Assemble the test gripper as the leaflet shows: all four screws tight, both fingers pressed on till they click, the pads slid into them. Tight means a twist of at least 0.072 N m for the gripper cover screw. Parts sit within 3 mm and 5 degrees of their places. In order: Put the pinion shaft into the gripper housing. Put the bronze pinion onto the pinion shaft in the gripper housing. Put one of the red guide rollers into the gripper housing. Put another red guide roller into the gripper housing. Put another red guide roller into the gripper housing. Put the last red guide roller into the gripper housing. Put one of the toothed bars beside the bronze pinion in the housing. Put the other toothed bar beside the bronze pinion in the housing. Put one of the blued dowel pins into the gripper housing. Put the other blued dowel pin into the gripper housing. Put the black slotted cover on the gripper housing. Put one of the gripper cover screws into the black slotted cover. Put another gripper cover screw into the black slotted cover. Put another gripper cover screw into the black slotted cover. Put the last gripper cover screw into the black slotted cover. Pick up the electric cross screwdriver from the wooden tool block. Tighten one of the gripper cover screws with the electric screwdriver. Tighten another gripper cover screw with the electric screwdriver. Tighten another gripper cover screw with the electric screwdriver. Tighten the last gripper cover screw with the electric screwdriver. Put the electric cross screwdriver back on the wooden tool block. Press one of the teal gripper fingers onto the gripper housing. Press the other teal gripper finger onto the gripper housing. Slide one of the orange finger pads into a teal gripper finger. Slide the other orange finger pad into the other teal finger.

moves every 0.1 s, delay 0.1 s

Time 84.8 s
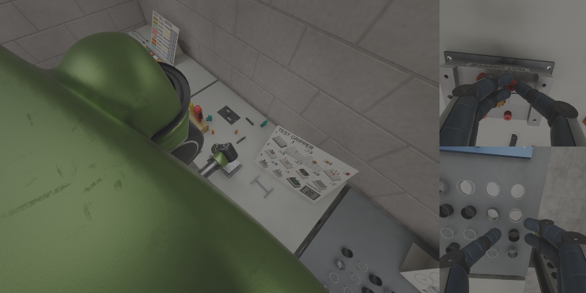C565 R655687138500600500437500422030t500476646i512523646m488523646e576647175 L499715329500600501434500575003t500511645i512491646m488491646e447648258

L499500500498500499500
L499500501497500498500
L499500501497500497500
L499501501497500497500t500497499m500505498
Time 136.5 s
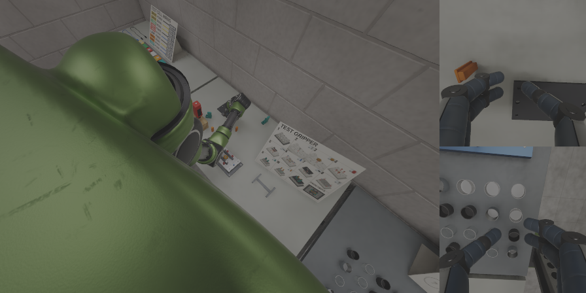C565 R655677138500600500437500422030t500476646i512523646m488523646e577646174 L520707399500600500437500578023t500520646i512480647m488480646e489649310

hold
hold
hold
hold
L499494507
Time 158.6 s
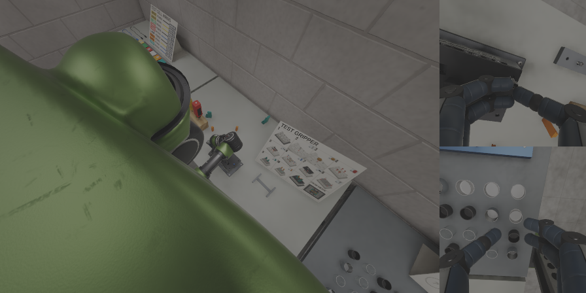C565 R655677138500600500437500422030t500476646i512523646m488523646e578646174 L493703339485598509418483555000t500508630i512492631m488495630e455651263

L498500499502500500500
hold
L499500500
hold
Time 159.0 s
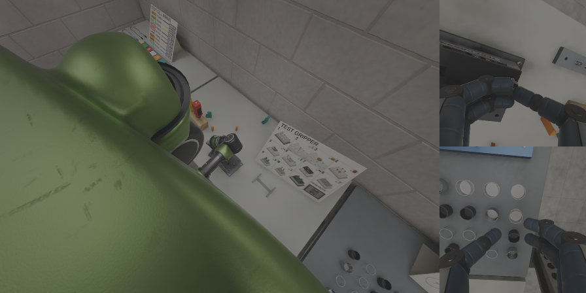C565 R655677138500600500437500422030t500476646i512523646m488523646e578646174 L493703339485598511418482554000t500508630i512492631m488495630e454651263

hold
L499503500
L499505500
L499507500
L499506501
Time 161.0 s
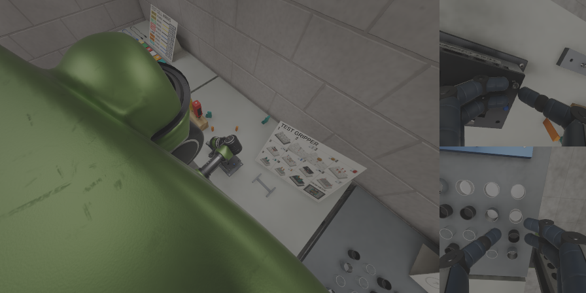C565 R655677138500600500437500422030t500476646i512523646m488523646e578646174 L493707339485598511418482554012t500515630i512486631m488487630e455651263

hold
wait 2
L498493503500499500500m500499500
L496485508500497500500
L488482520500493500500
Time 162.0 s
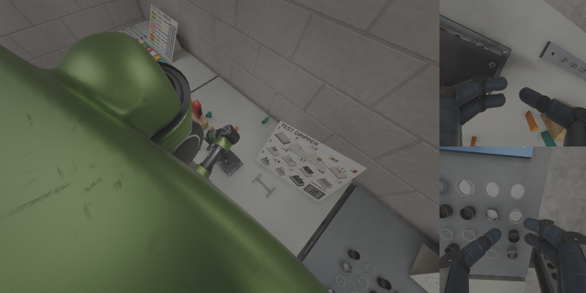C565 R655677138500600500437500422030t500476646i512523646m488523646e578646174 L485700350485598508410483540014t500516629i512485631m488485631e465653266

L443508522499479500500
L445517511500481500500
L451525502500483500500
L465530498500487500500
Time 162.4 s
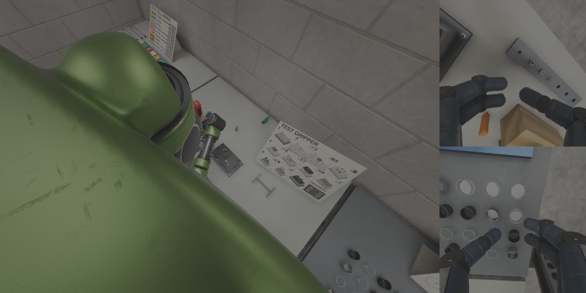C565 R655677138500600500437500422030t500476646i512523646m488523646e578646174 L466704357485599503403484517014t500516629i512485631m488485631e470654269

L479530497500491500500
L491521498501495501500
L496511499
hold
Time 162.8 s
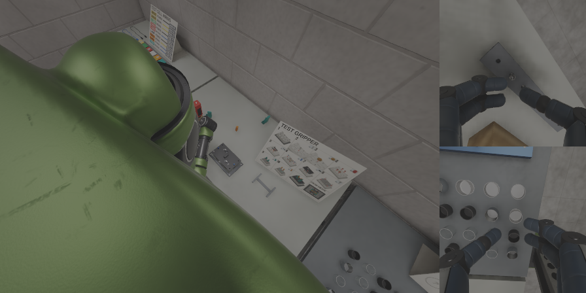C565 R655677138500600500437500422030t500476646i512523646m488523646e578646174 L459713356484599501401484507014t500516629i512485631m488485631e471654270

L499501499500500500500
hold
hold
L499504500
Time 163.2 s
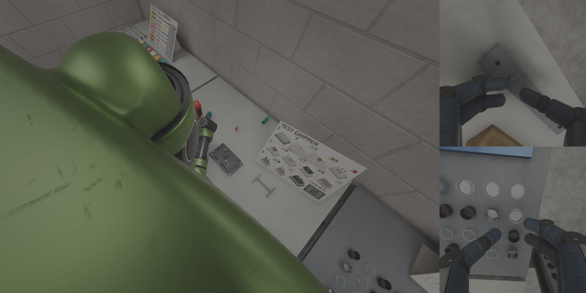C565 R655677138500600500437500422030t500476646i512523646m488523646e578646174 L459713356484599501401484506014t500516629i512485631m488485631e471654270

L498508500
L498511500499499499500
L498511500
hold
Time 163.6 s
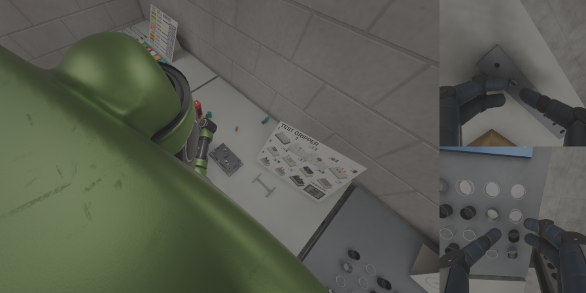C565 R655677138500600500437500422030t500476646i512523646m488523646e578646174 L459716356485599501401485506014t500516629i512485631m488485631e471654270

L499504500
hold
hold
Lt500496500i500505499m500504500
Lt500495500m500505500
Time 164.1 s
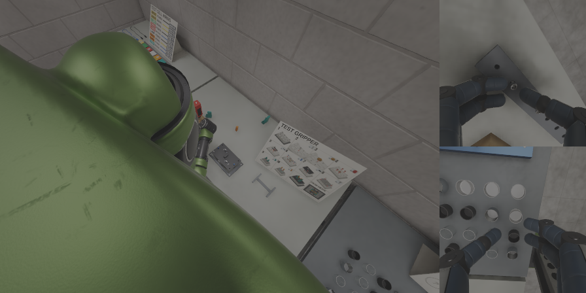C565 R655677138500600500437500422030t500476646i512523646m488523646e578646174 L459717356485599500401485506013t500516629i512486631m488485631e472654271

Li500505500m500505500
Lt500495500i500505500m500505500
Lt500495500i500505500m500505500
Lt500495500i500505500m500505500
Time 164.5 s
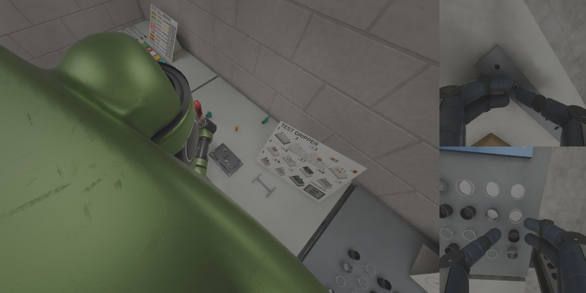C565 R655677138500600500437500422030t500476646i512523646m488523646e578646174 L459717356485599500401485506003t500510629i512491631m488490631e472654270

Lt500497500i500501500m500502500
Lt500498499i500502499m500501499
Lt500497497i500503497m500501498
hold
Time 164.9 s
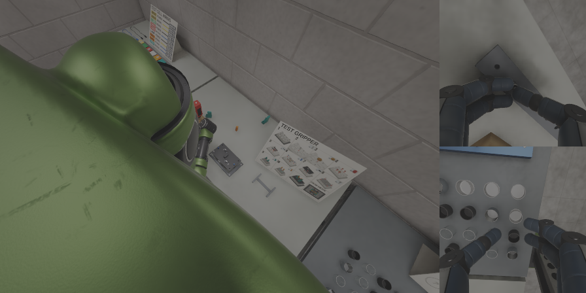C565 R655677138500600500437500422030t500476646i512523646m488523646e578646174 L459717356485599500401485506000t500508630i512492631m488494630e471654271

Lt500496498i500505498m500502500
hold
Lm500501500
L499498500
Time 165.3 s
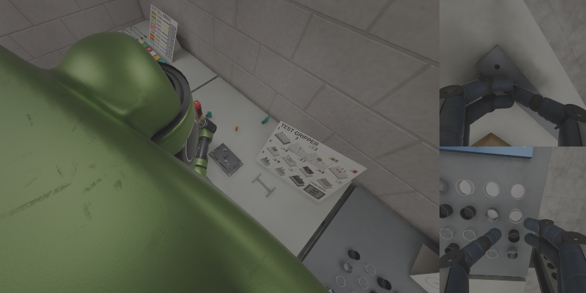C565 R655677138500600500437500422030t500476646i512523646m488523646e578646174 L459717356485599500401485506000t500508630i512492631m488495630e471654271

L499497500
L499497500
hold
hold
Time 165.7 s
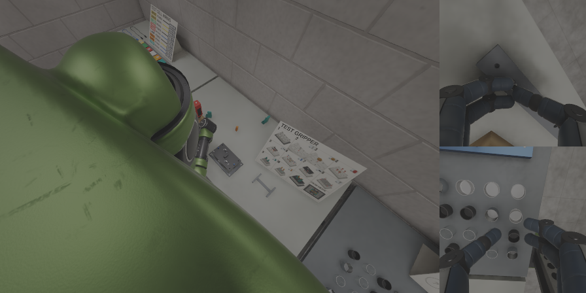C565 R655677138500600500437500422030t500476646i512523646m488523646e578646174 L459716356485599500401485506000t500508630i512492632m488496629e471654270

hold
L499496500
L499493500
L501489500500501500500
L503488499500502500500
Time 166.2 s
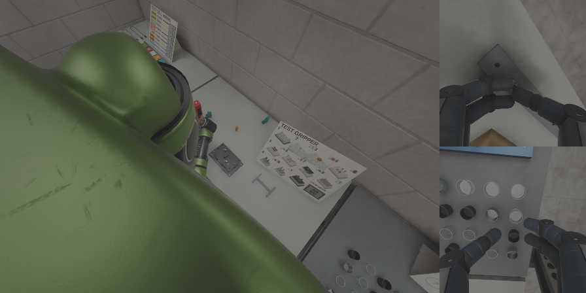C565 R655677138500600500437500422030t500476646i512523646m488523646e578646174 L459714356485599501401485506000t500508630i512492632m488496629e471654270

L508487499500504500500
L514487498500505500500
L522486498499507500500
L528486497499509499500
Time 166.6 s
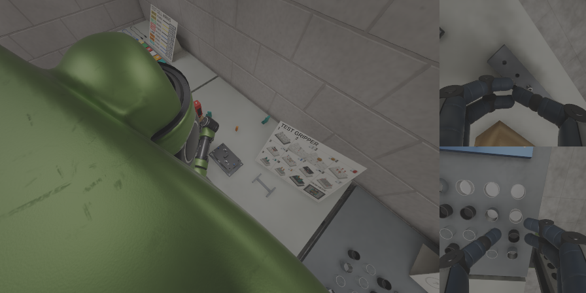C565 R655677138500600500437500422030t500476646i512523646m488523646e578646174 L464710355484599501402484512000t500508630i512492632m488496629e470654269

L534487497499511499500t500497498i500506496
L538488496499512499500
L540488496499513499500
L541489496499513499500
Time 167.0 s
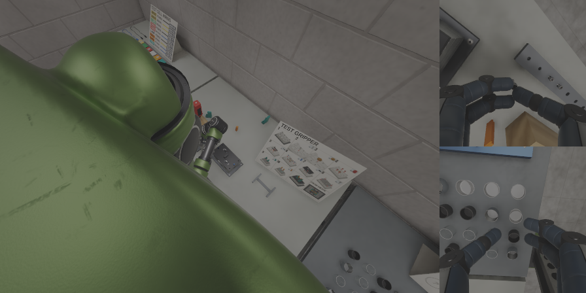C565 R655677138500600500437500422030t500476646i512523646m488523646e578646174 L475705354485599502404485524000t500508630i512492631m488496629e469654269

L542490496498513499500
L542491496498513499500
L541492496498513499500
L539494496499512499500
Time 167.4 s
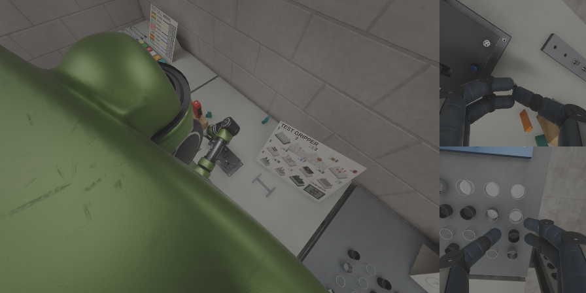C565 R655677138500600500437500422030t500476646i512523646m488523646e578646174 L491702353486599503409486539000t500508630i512492631m488496629e467654272

L535497496499511499500
L530500496499510499500
L522505497499508499500
L515508498499505499500
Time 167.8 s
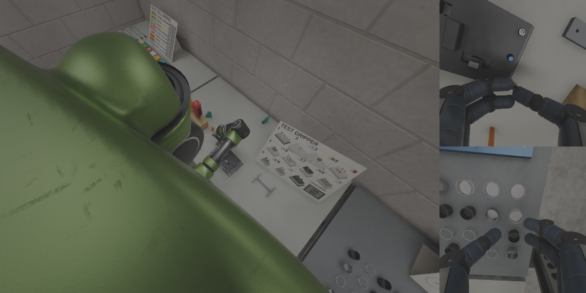C565 R655677138500600500437500422030t500476646i512523646m488523646e578646174 L504701351486599504416486553000t500508630i512492631m488496629e469654276

L508507500499503499500
hold
L500501500
hold
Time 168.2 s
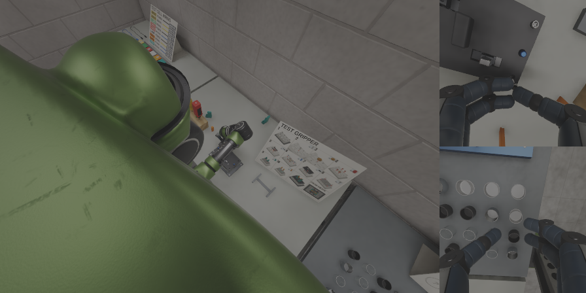C565 R655677138500600500437500422030t500476646i512523646m488523646e578646174 L507703351487599503417487555000t500508630i512492631m488496629e469655277

hold
L497500499
L496500498
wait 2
L498500500
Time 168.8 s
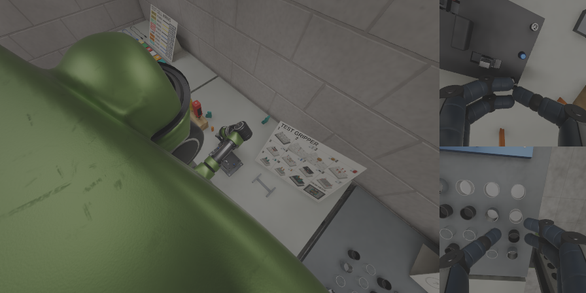C565 R655677138500600500437500422030t500476646i512523646m488523646e578646174 L506703350487599503417487555000t500508630i512492631m488496629e469654276

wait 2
L499503500
L499505500
L499507500
L499506501
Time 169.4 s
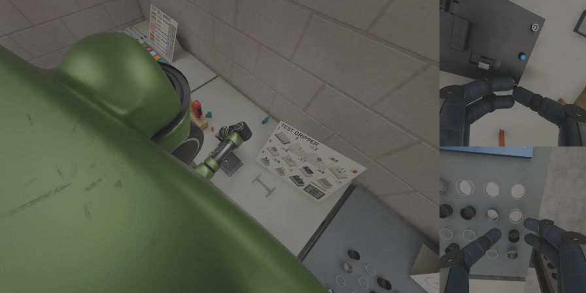C565 R655677138500600500437500422030t500476646i512523646m488523646e578646174 L506704350487599503417487555000t500508630i512492631m488496629e469654276

L499505500
L499504500501500500500
L499503499
hold
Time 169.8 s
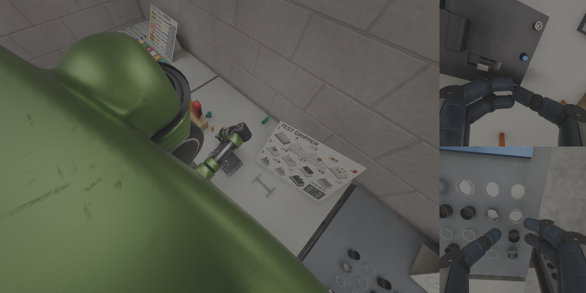C565 R655677138500600500437500422030t500476646i512523646m488523646e578646174 L506706350487599504417487555000t500508630i512492631m488496629e469654276

Lt500497499i500505497
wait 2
Lt500499499i500503498
Lt500500499i500499500
Lt500502500i500498500m500498500
Lt500503500i500496500m500497500
Lt500504500i500495500m500495500
Lt500506500i500494500m500492501
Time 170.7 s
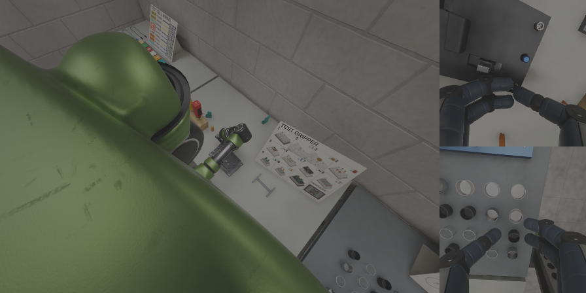C565 R655677138500600500437500422030t500476646i512523646m488523646e578646174 L506707350487599504417487555002t500511630i512490631m488494629e468654276

L498500501m500493501
Lm500494501
hold
hold
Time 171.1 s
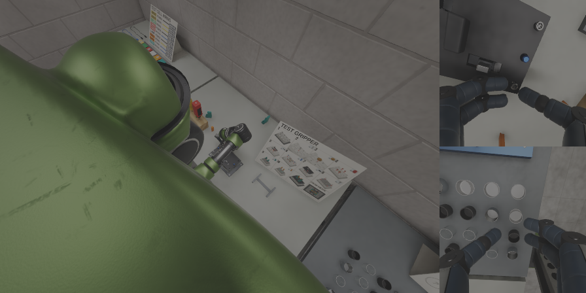C565 R655677138500600500437500422030t500476646i512523646m488523646e578646174 L506707350487599504417487555013t500516630i512485631m488486630e468654276

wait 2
L496492501m500499500
L490484502500499500500
L474482507500497500500
L458485512501495500500
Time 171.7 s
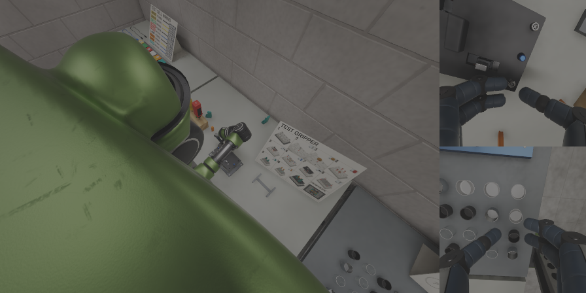C565 R655677138500600500437500422030t500476646i512523646m488523646e578646174 L504703351487599504417487554014t500516630i512485631m488484630e468654275

L444490516501493500500
L437494518502492501500
L434498519502492501500
L434501519502492501500
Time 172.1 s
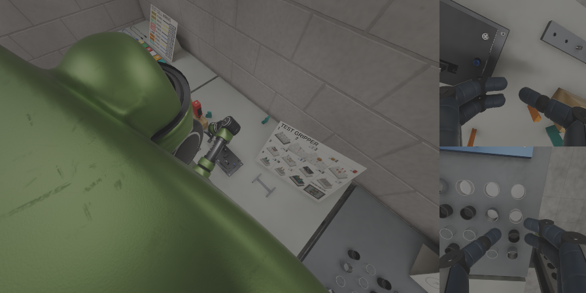C565 R655677138500600500437500422030t500476646i512523646m488523646e578646174 L488700356487599504413487548014t500516630i512485631m488484630e467654271

L434505519502492501500
L435509519502492501500
L439517518502492501500
L447524516502493501500
